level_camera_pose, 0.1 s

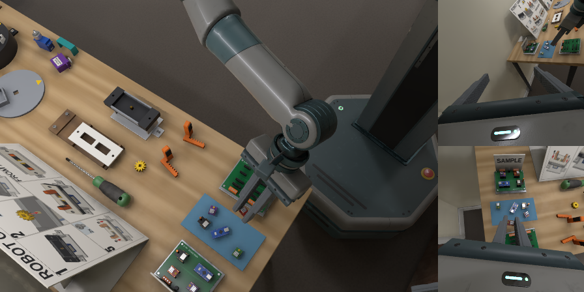R 20 779 219, -40 86 -31, -62 0 79, 19. L 277 611 -16, -87 48 -11, 5 31 95, 128. Camera 851, -4 90 43, 100 4 0
R505695305460586469438500579019 L569653246413548489505531595128

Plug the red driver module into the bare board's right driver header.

R503694318467586462424500565010 L569653246413548488505531595128
